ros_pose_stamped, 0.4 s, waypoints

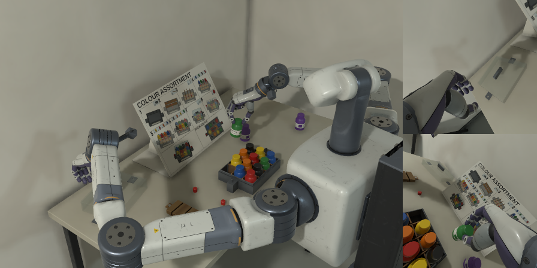R 589 -215 941, 11 11 -99, 76 63 15, 22, tips 15 28 124, 24 64 125, 6 66 125, -10 43 56, -22 42 51. L 615 370 972, 0 0 -100, -100 0 0, 30, tips 15 -24 124, 21 -69 126, 4 -69 125, -12 -70 122, -28 -72 109. Base. Camera -392 857 1833, 62 -56 -55, -68 -73 -2
right_pose: {position: {x: 0.5891, y: -0.2150, z: 0.9413}, orientation: {x: 0.423, y: 0.903, z: 0.073, w: 0.027}}
right_gripper: {position: 0.0218}
right_thumb: {thumb_x: 0.0149, thumb_y: 0.0282, thumb_z: 0.1241}
right_index: {index_x: 0.0238, index_y: 0.0644, index_z: 0.1252}
right_middle: {middle_x: 0.0065, middle_y: 0.0656, middle_z: 0.1253}
right_ring: {ring_x: -0.0101, ring_y: 0.0428, ring_z: 0.0557}
right_little: {little_x: -0.0220, little_y: 0.0420, little_z: 0.0506}
left_pose: {position: {x: 0.6154, y: 0.3698, z: 0.9716}, orientation: {x: 0.707, y: -0.707, z: 0.000, w: 0.001}}
left_gripper: {position: 0.0303}
left_thumb: {thumb_x: 0.0151, thumb_y: -0.0240, thumb_z: 0.1241}
left_index: {index_x: 0.0210, index_y: -0.0692, index_z: 0.1255}
left_middle: {middle_x: 0.0041, middle_y: -0.0694, middle_z: 0.1249}
left_ring: {ring_x: -0.0124, ring_y: -0.0696, ring_z: 0.1217}
left_little: {little_x: -0.0276, little_y: -0.0723, little_z: 0.1091}
base: {forward: 0.0000, left: 0.0000, turn_left: 0.000}

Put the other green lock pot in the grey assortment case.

right_pose: {position: {x: 0.5063, y: -0.1031, z: 0.9303}, orientation: {x: 0.256, y: 0.960, z: 0.107, w: 0.038}}
right_gripper: {position: 0.0069}
right_thumb: {thumb_x: 0.0160, thumb_y: 0.0417, thumb_z: 0.1203}
right_index: {index_x: 0.0227, index_y: 0.0576, index_z: 0.1233}
right_middle: {middle_x: 0.0063, middle_y: 0.0586, middle_z: 0.1230}
right_ring: {ring_x: -0.0106, ring_y: 0.0423, ring_z: 0.0561}
right_little: {little_x: -0.0212, little_y: 0.0411, little_z: 0.0510}
left_pose: {position: {x: 0.6156, y: 0.3698, z: 0.9713}, orientation: {x: 0.707, y: -0.707, z: 0.000, w: 0.001}}
left_thumb: {thumb_x: 0.0153, thumb_y: -0.0239, thumb_z: 0.1241}
left_index: {index_x: 0.0209, index_y: -0.0689, index_z: 0.1257}
left_middle: {middle_x: 0.0041, middle_y: -0.0687, middle_z: 0.1254}
left_little: {little_x: -0.0274, little_y: -0.0723, little_z: 0.1091}
